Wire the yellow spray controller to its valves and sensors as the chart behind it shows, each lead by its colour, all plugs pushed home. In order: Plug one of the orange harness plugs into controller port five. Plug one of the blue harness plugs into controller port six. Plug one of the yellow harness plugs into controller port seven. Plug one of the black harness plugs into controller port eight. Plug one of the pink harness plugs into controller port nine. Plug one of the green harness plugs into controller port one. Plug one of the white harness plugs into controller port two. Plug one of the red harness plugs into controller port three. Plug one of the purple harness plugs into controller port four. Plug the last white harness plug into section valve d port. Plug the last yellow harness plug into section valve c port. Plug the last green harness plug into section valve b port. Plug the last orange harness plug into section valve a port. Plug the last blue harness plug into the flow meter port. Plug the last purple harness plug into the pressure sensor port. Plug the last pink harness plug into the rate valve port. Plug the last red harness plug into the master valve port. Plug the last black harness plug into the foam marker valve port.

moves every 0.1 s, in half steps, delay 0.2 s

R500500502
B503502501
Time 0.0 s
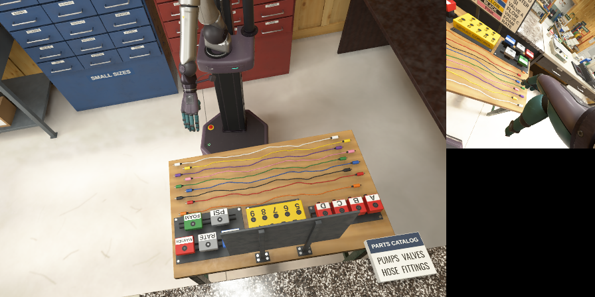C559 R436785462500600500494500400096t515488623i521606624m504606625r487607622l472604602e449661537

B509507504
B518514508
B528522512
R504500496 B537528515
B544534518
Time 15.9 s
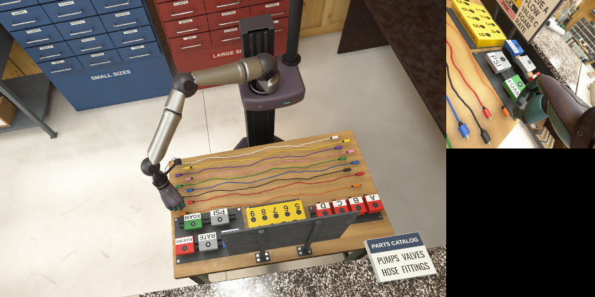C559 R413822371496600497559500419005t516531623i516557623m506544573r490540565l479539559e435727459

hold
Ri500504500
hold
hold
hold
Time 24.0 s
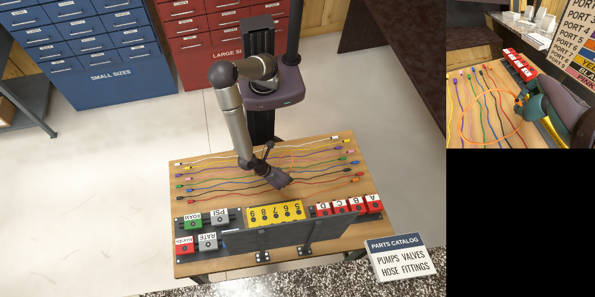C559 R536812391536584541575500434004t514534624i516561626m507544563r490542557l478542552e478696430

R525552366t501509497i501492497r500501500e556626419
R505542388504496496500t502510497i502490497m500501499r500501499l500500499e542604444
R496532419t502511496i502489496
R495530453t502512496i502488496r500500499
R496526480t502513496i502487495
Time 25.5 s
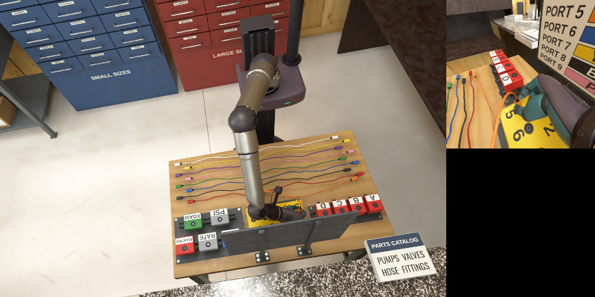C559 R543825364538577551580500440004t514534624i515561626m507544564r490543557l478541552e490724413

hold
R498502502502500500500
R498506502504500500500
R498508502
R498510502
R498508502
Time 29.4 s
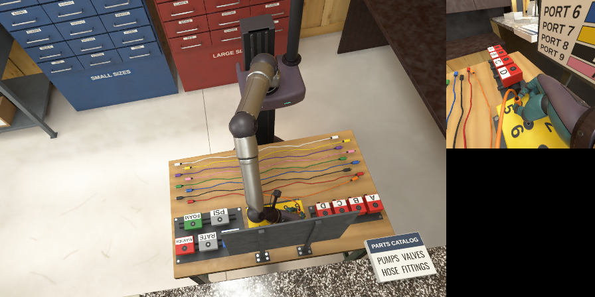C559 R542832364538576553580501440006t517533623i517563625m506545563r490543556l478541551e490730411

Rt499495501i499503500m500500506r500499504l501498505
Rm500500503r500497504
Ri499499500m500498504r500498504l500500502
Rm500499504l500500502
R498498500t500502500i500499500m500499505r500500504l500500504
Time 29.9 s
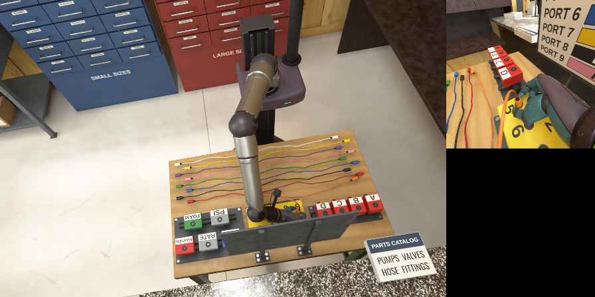C559 R542831364538576553580501440014t515527624i516568625m506544569r490540562l479539556e489730411

R491490493t500507499i501495499m500501502r500501502l501500503
R484480480t500501500i500499500m500501502
R471464465i499499500r500500501
R464450454500502500500m500500501
R473440463500506502500
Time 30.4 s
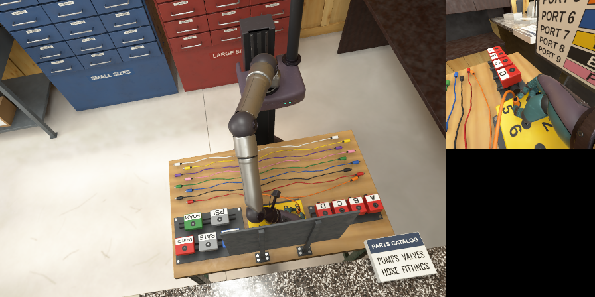C559 R540829361538576553580501440010t515529624i515566625m506544574r490540566l479539559e489729411

R492436483498512502500
R521442512491530507500
R541452536487548511500
R553464553484564517500
R556476564484574519500
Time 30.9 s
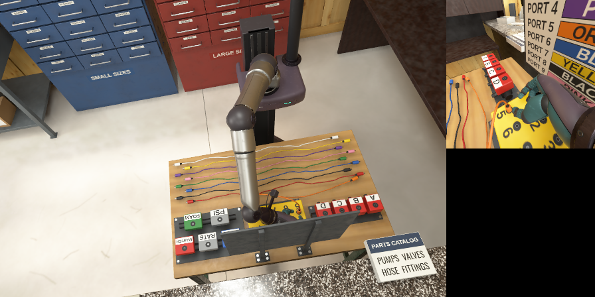C559 R540818358543579545571501430012t515528624i515566625m506543574r490540566l479539559e487717415

R552484561488570521500e450426559
R541494554492558519500e433472546
R532502547496544518500
R526506541498536516500
R521500534499534514500
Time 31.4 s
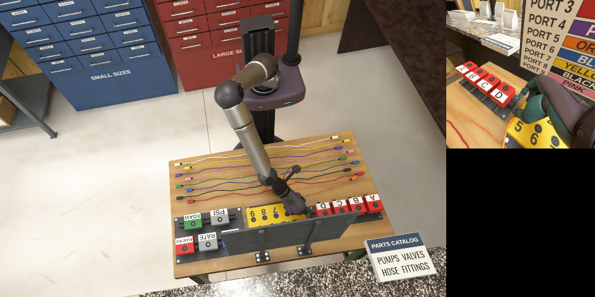C559 R550815367547587517534500406012t515528624i515566625m506543574r490540566l479539559e476704426

R525492535498544516500e394646520
R535486536496560522500
R548488543495574526500
R556490546497584528500
R558494548501586528500e631528410
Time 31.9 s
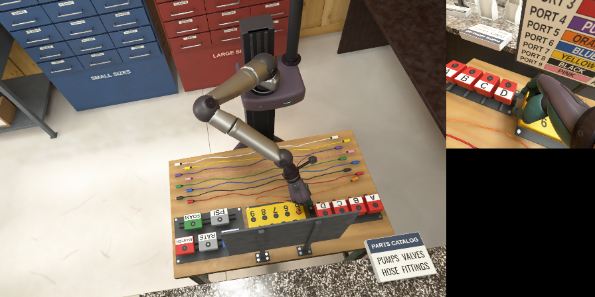C559 R555815374538592504502503400012t515528624i515566625m506543574r490540566l479539559e458729428

R558498548505586529500e660520409
R555500550509586529500e673522419
R554502547511586529500e675524433
R553502549515584528500e678528449
R554504547520584526500e672502467
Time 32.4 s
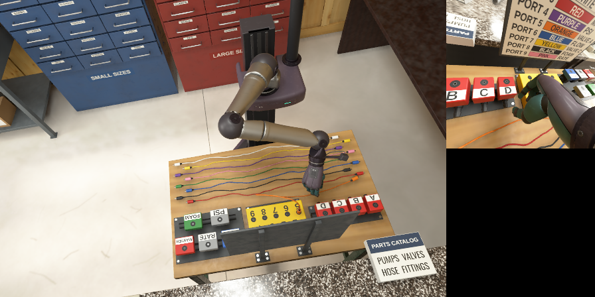C559 R566815383519598491446503416012t515528624i515566625m506543574r490540566l479539559e486735412

R554504547524584522500e671480483
R552506543524586518500e661462498
R550504541526586517500e646456510
R548504541527586513500e629464517
R548504539527586507500e603490514
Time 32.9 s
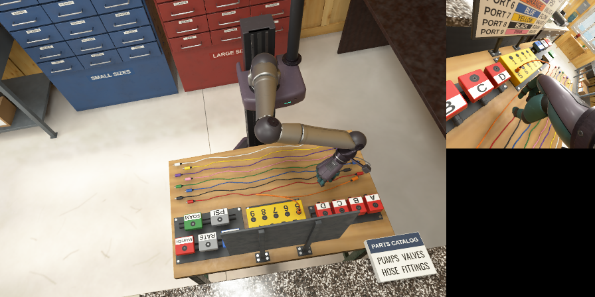C559 R575817392501600501408501460012t515528624i515566625m506543574r490540566l479539559e517732408

R548504539528586503500e571518509
R546508539528586499500
R544510541528584497500
R542510542529584493500
R542512544529584491500
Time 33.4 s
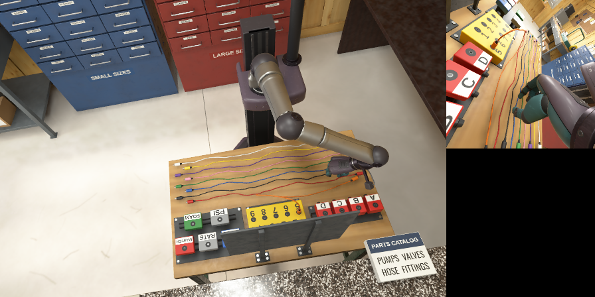C559 R585818400504598520402501518012t515528624i515566625m506543574r490540566l479539559e531735409

R542514546527584487500
R543516548526584482500
R543518550522586480500
R545520555520586478500
R548524559516586475500
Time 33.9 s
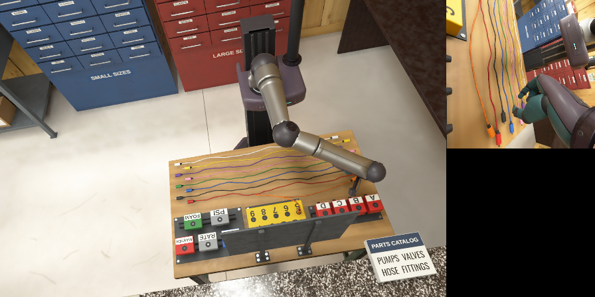C559 R595821410527592528428500569012t515528624i515566625m506543574r490540566l479539559e525745408

R552528563515586473500
R556534568511580473500
R559544572509570475500
R556550566504552480500
R545556553
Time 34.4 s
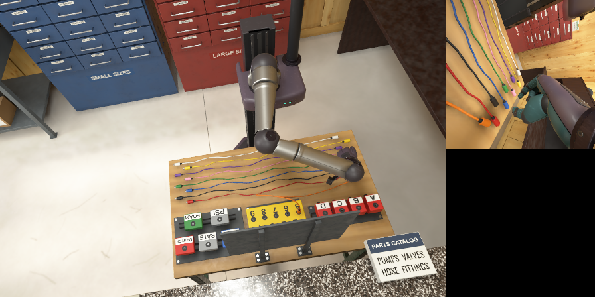C559 R607827421554583514476500597012t515528624i515566625m506543574r490540566l479539559e507754407

R529548535
R512532519500504496500
hold
R500502504
hold
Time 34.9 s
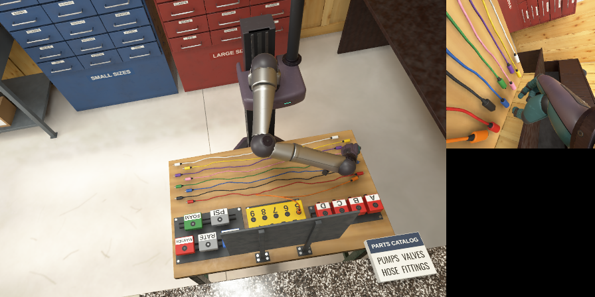C559 R613835428560580507489499599012t515528624i515566625m506543574r490540566l479539559e507761409

hold
R502516498499498488500
R504534496501496474500
R502548496504496464500
R500550498504496462500
R498544500503496472500
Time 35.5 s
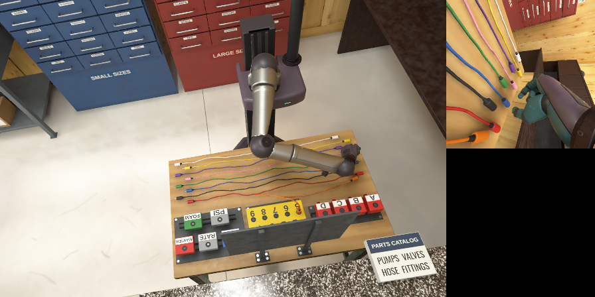C559 R614838427565575508488500599012t515528624i515566625m506543574r490540566l479539559e504769410

R498536502
R500526502
R500520502
hold
hold
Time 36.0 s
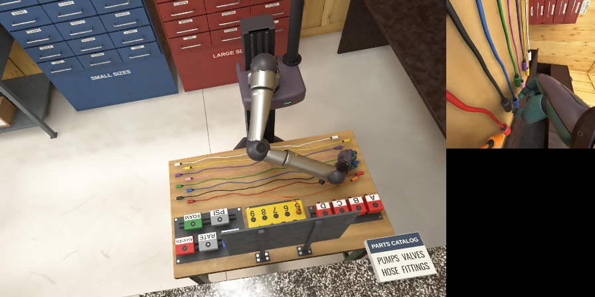C559 R615846427576564511486500599012t515528624i515566625m506543574r490540566l479539559e502778414

hold
hold
Rt500505500i501495500
hold
Rt500505500i500495500
Rt500505500i500494500
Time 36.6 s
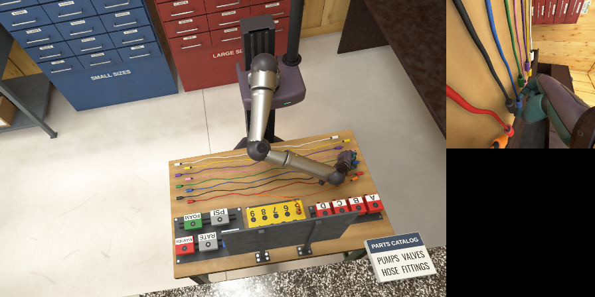C559 R615847427576565511486500599007t515531624i515563626m506543574r490540566l479539559e502779414

Rt500504500i501494500
Rt500502499i500496499
Rt501507498i502491497m500500499r500500498l500500499
Rt501512496i502487495m500500497r500500497l500500497
Rt501513496i502487495
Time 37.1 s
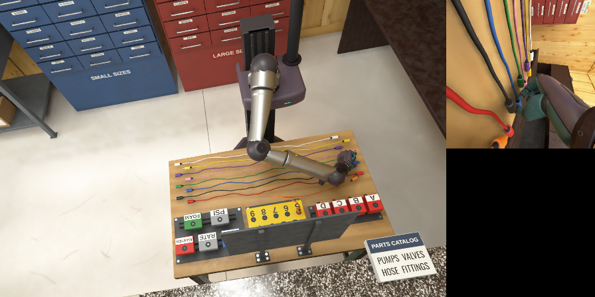C559 R615847427576565511486500599004t515533624i515560626m506544574r490540566l479539559e502779414

Rt501514495i502486495m500500497r500500497
Rt501510497i501491497m500500497r500500497l501501498
Rt501508498i501492498m500500497r500500497l501501498
Rt501506498i501494498m500500497r500500497l501501498
Rm500500497r500500497l500500498
Rt501508497i501492497m500500497l500500498
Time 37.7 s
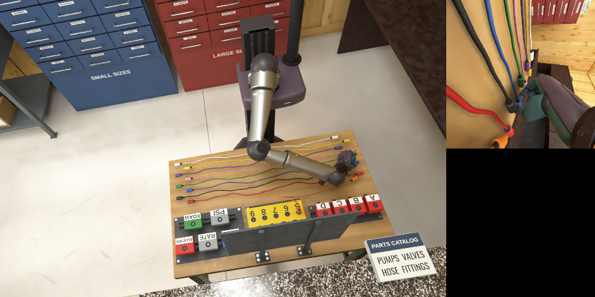C559 R615847427576565511486500599003t515534624i516560626m506544569r490540561l479540555e502779414

R498494502t501506498i501494498m500500497r500501498l500501498
R496470500l500501499
R490438497r499502500
R475396488r499502500
R456368478
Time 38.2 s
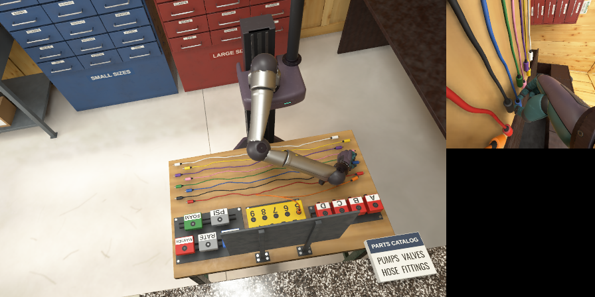C559 R614844427576565511486500599004t515533624i516560625m507544565r490541558l479541552e501777414

R431356465
R414360453500494502500t501507498
R409380445497474512500t501508498i501492498m500501499r500500499
R413400443494450523500t501510497i502491497
R421420444489430533500t501511497i502489497m500501499r500501498l500501499
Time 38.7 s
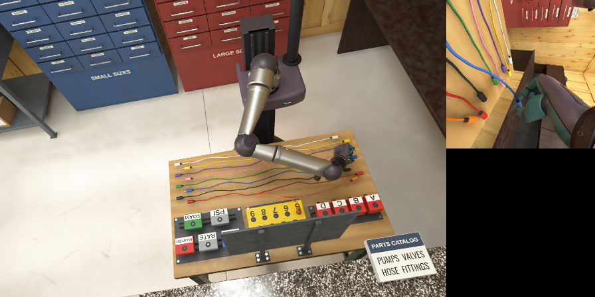C559 R602818420574566512483501599004t515533624i516560625m507544565r490542558l479541552e489761412

R429434445484420539500t501512497i502488496m500500499
R435444449480418538500t501514496i501487495
R438450452476418538500i502486495m500500499
R442456456473418533500e599414498
R442462458467418531500e590392509
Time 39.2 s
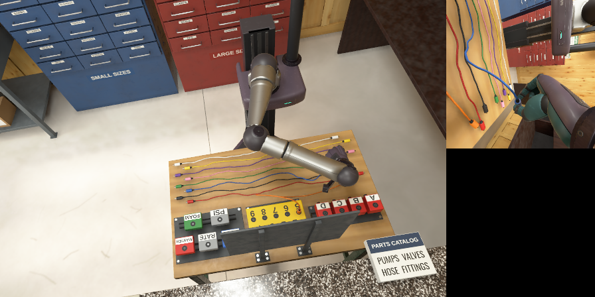C559 R586805410545583535437501578003t515534624i516559625m507545563r490543556l478542551e504743407

R444468460463416527500e582370522
R441472462461416524500e573356535
R441476464460416518500e562354546
R439478464458418514500e539364552
R437482466457418508500e509384551
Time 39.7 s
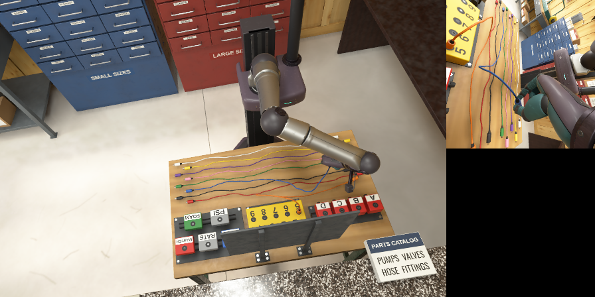C559 R574800402510596528405501532003t515534624i516559625m507545563r490543556l478542551e519718411

R435486465457418504500
R435490465456418498500
R433492465456418494500
R433496463457418488500
R431498463459418484500
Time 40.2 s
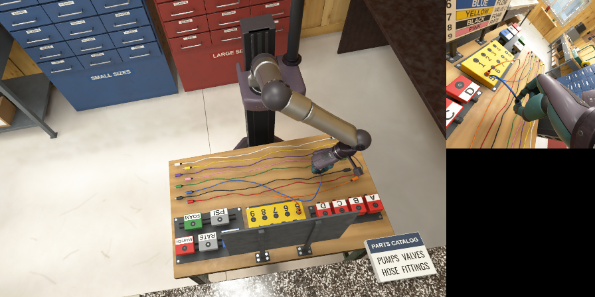C559 R561798393500600500403500476003t515534624i516559625m507545563r490543556l478542551e516698421

R431504461464418480500e396444552
R429508461466416477500t503514495i502487495e384458553
R430514459469416471500e368476551
R428518457473416467500e348500551
R428526453478418462500e323536547
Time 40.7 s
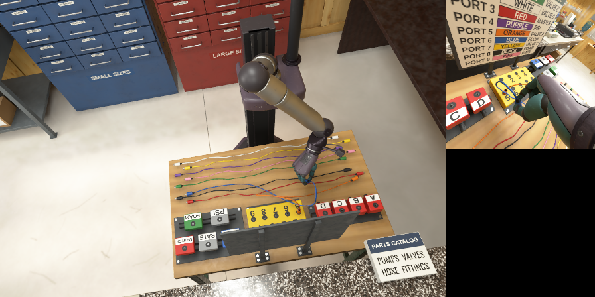C559 R548799383520596480432499427003t516534624i516560625m507545563r490543556l478542551e496687431

R429534449482418460500e296582548
R431546445486418458500
R432556439488418457500
R436570435492422459500
R440582436494432463500
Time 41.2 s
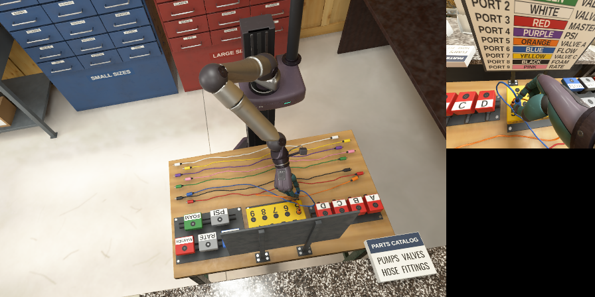C559 R537806373553584490482500402003t516534624i516560625m507545563r490543556l478542551e459702440

R455586445497454474500
R472582459t500513496
R488568475
R497550488500498498500
R500530496
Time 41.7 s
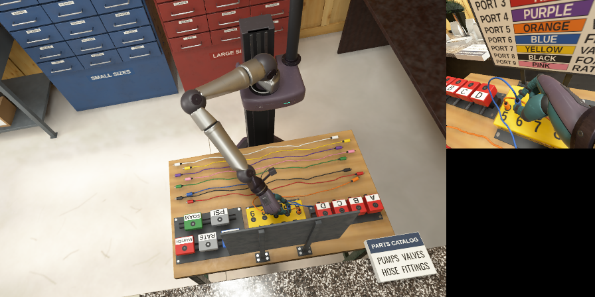C559 R530821364567573508514498401003t515534624i516560625m507545563r490543556l478542551e443735443

Rt501509497i501490497
Rt500505499i500494499
Rm500500501
Rr500499501l500499501
Rt501507499i501493498m500499502
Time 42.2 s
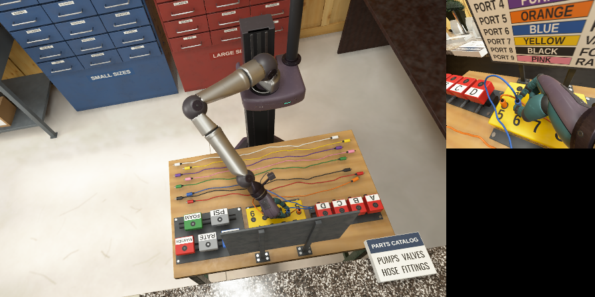C559 R530825363567573508514498401004t515533624i516560626m507545563r490543556l478542551e443739442

R500502500500500502500
R500508500499500506500
R500512500t501508498i501492498l501500501
R502514500
R502512500
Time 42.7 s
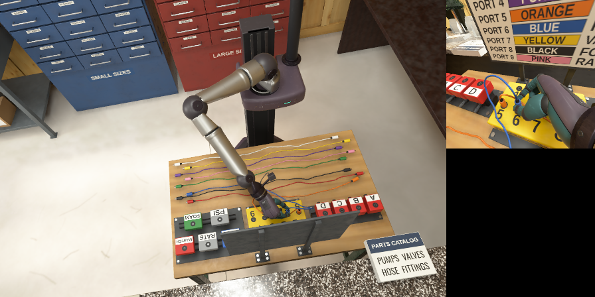C559 R529826363566575508514499401004t515533625i516560626m507544565r490542557l478541552e443739441

R502512502
R502510502
R500510504
Rt500510497i502490497
R500508502t500511496i502488496m500501499l500500499
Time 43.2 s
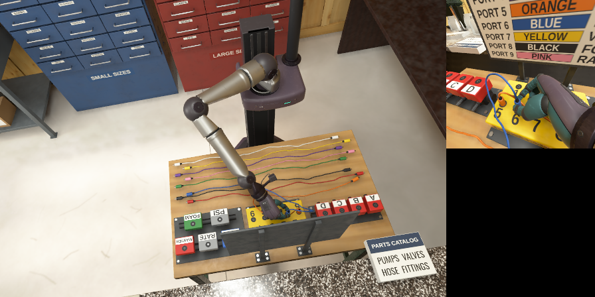C559 R530828362566575508514499401003t516534625i516560626m507544565r490542558l479541553e444740441

Rt500513496i502487496r500501499
R502504502500500502500t500514496i502486495l500501499
R502504504t500515495i502484494m500500499r500501499
Rt500516495
Rt500519494i503481493
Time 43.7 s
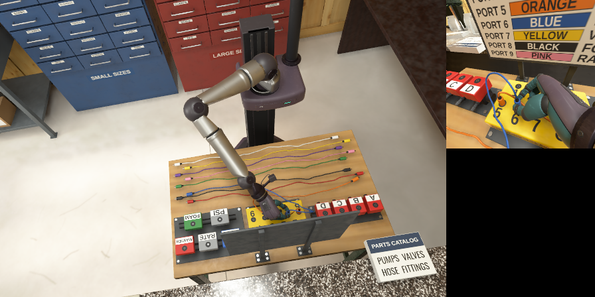C559 R529828362565575508514499401003t517534624i516559626m507545564r490543557l478542551e444741441

R500508504t501528488i505472487
R500512504t502531486i505469485
R500514504i504469484
R500518504
R499520506
